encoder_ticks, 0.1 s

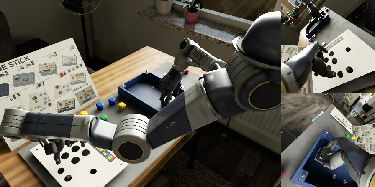R joints -57 48 91 82 -16 -102 -115, 404 -47 52, 0 0 -100, -1 100 0, 44, tips 15 16 124, 24 75 125, 6 75 125, -10 42 56, -22 42 51. L joints 40 54 -8 32 37 -107 -121, 462 422 73, 0 0 -100, -1 100 0, 55, tips 15 1 125, 15 -95 126, 6 -43 74, -10 -40 66, -22 -39 60. Torso joints 684. Base. Camera -35 630 715, 53 -58 -62, -73 -68 2
1397,2596,3080,2978,1865,888,736,44,15,16,124,24,75,125,6,75,125,-10,42,56,-22,42,51,2502,2660,1957,2411,2465,831,667,55,15,1,125,15,-95,126,6,-43,74,-10,-40,66,-22,-39,60,684,0,0,2048

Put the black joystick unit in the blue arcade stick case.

1399,2594,3080,2972,1867,893,735,29,18,48,116,22,60,122,5,60,121,-11,42,56,-21,41,52,2502,2660,1957,2411,2465,830,668,55,16,2,124,15,-95,126,6,-43,75,-10,-40,67,-21,-39,60,684,0,0,2048
